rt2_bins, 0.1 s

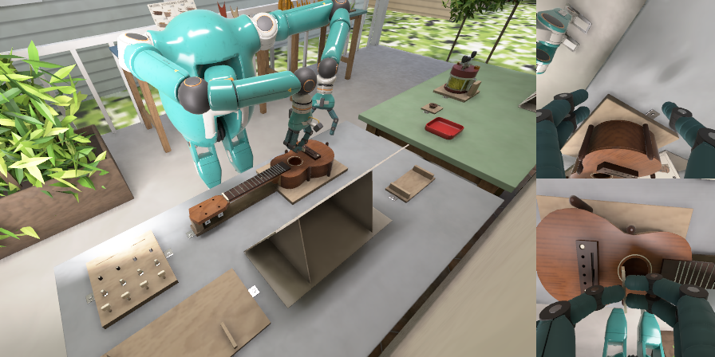R 441 114 112, -1 -1 -100, 21 -98 1, 0, tips 0 -10 129, 12 7 130, -12 7 130. L 332 306 59, 18 -21 -96, 76 64 0, 89, tips 0 54 145, 12 -53 147, -12 -53 147. Base. Camera 1004 -347 646, -63 37 -68, 54 84 -3

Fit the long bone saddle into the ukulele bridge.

0 128 138 123 129 127 120 255 128 128 128 128 128 128 128 128 128 128 128 128 128 128 128 74 128 128 128 128 128 128 128 128 128 128 128 128
